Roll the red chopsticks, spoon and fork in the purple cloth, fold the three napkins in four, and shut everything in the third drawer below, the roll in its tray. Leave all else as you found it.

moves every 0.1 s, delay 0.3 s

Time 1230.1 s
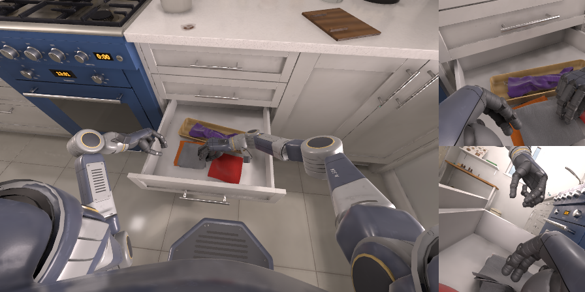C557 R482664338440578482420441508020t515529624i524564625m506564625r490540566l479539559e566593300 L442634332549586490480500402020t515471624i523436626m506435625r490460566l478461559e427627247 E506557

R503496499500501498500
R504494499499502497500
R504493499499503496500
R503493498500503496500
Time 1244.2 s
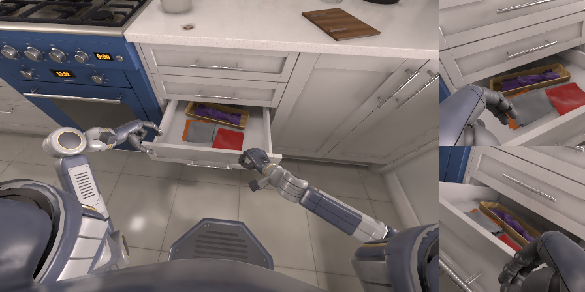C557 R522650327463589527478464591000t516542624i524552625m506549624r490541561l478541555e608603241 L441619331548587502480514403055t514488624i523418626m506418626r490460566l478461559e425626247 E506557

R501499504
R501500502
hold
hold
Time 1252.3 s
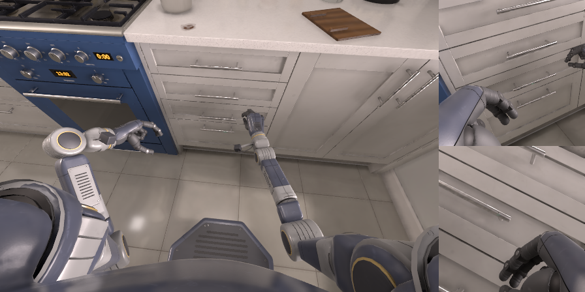C557 R530648384480558579502420560009t516535624i524559626m506559626r490541563l479539558e554627255 L441619330549587502480514403055t514488624i523418626m506418626r490460566l478461559e425626247 E506557

R502490483496498502500t499490500i500511500m500510500
R502492485496498502500t499499500i500501500m500501500
R501491484496498501500t500495500i500505500m500505500
R502490483495498501500t500494500i500507500m500506500
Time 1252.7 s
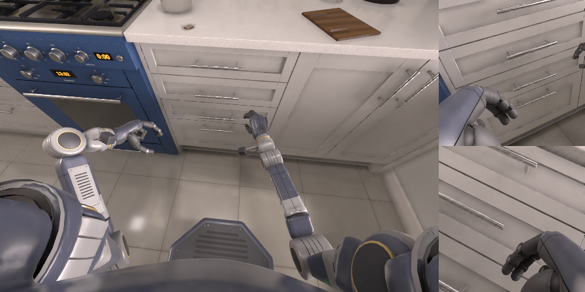C557 R530643375476564573501425566027t516526624i524568626m507568626r490541565l479539560e559629246 L441619331549587502480514403055t514488624i523418626m506418626r490460566l478461559e425626247 E506557

R502489481494497501500t500495500i500506500m500505500
R503487480493497502500t500492500i500507500m500507500
R503486479493497502500t500495500i500503500m500504500
R502485479493497502500t500492500i500508500m500508500
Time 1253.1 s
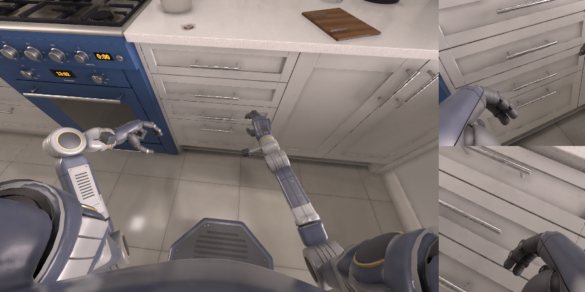C557 R531639368473568568501430571042t515519625i524576626m506575626r490541566l479539560e567628241 L441619331549587502480514403055t514488624i523418626m506418626r490460566l478461559e425626247 E506557

R502484480492497502500t500496500i500503500m500504500e533486500
R502483481492497502500t500493500i500508500m500507500
R503483481492497502500i500504500
R503483481493497502500t500492500i500508500m500508500
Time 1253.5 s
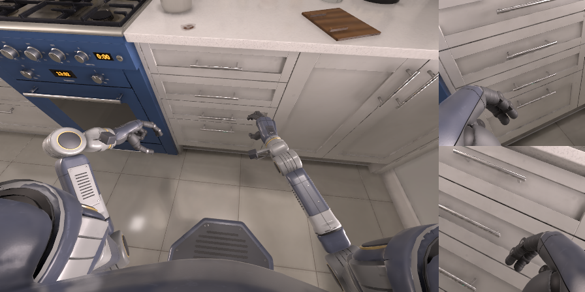C557 R532633359468574559500437578056t515512625i524582626m506582626r490541566l479539560e579624238 L441619331549587502480514403055t514488624i523418626m506418626r490460566l478461559e425626247 E506557

R503484482493497502500
R502485483493498502500
R502488486495498501500
R501492491497498501500
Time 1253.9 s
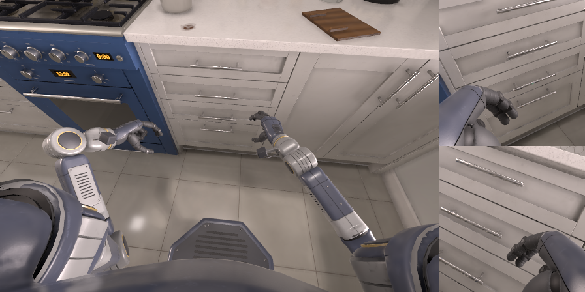C557 R533626350463579549498446584071t515504625i524590626m506590626r490541566l479539560e592618238 L441619331549587502480514403055t514488624i523418626m506418626r490460566l478461559e425626247 E506557

R501495495498499501500
hold
hold
R500499499
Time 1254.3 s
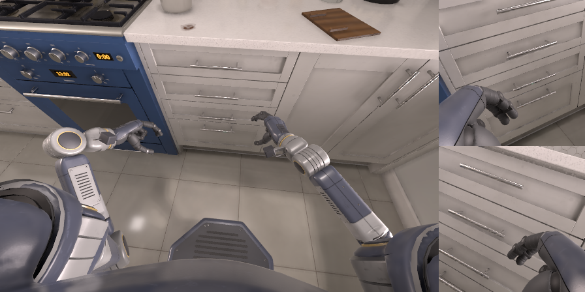C557 R533622345460581542497453588075t515502625i524592626m507592626r490541566l479539560e599612239 L441619331549587502480514403055t514488624i523418626m506418626r490460566l478461559e425626247 E506557

hold
hold
hold
hold
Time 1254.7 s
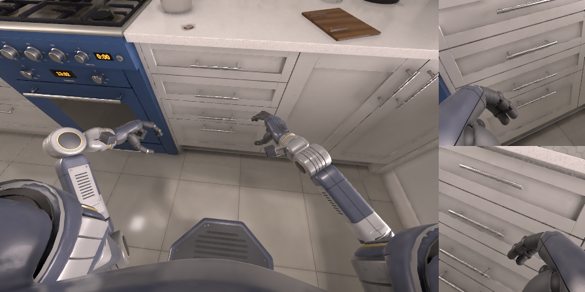C557 R533622345460582542497453588075t515502625i524592626m507592626r490541566l479539560e600612239 L441619331549587502480514403055t514488624i523418626m506418626r490460566l478461559e425626247 E506557

hold
hold
hold
hold
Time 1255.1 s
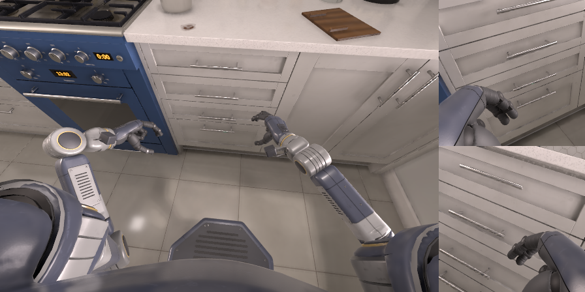C557 R533622345460582542497453588075t515502625i524592626m507592626r490541566l479539560e600612239 L441619331549587502480514403055t514488624i523418626m506418626r490460566l478461559e425626247 E506557

done
